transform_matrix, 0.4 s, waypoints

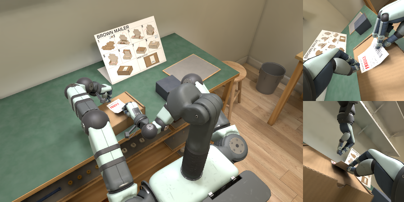R 549 -18 906, 81 12 -58, 59 -16 79, 0, tips 13 33 104, 15 41 105, 5 38 54, -8 36 48. L 624 26 925, 3 -7 -100, -44 90 -7, 0, tips 12 -34 104, 18 -42 105, 4 -41 105, -10 -42 102. Base. Camera -204 327 1753, 60 -40 -70, -55 -84 1
right matrix: -0.001 0.590 0.807 0.549 0.981 -0.155 0.115 -0.018 0.193 0.792 -0.579 0.906; gripper: 0.000; thumb: 0.013 0.033 0.104; index: 0.015 0.041 0.105; middle: 0.005 0.038 0.054; ring: -0.008 0.036 0.048
left matrix: -0.900 -0.436 0.025 0.624 -0.437 0.897 -0.068 0.026 0.007 -0.072 -0.997 0.925; gripper: 0.000; thumb: 0.012 -0.034 0.104; index: 0.018 -0.042 0.105; middle: 0.004 -0.041 0.105; ring: -0.010 -0.042 0.102
base: 0.000 0.000 0.000

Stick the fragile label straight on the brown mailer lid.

right matrix: -0.002 0.589 0.808 0.549 0.981 -0.154 0.114 -0.017 0.192 0.793 -0.578 0.907; thumb: 0.015 0.041 0.102; index: 0.016 0.035 0.102; middle: 0.005 0.037 0.054
left matrix: -0.915 -0.404 0.012 0.627 -0.404 0.913 -0.054 -0.005 0.011 -0.055 -0.998 0.894; gripper: 0.001; thumb: 0.012 -0.038 0.103; index: 0.018 -0.040 0.105; middle: 0.003 -0.041 0.104
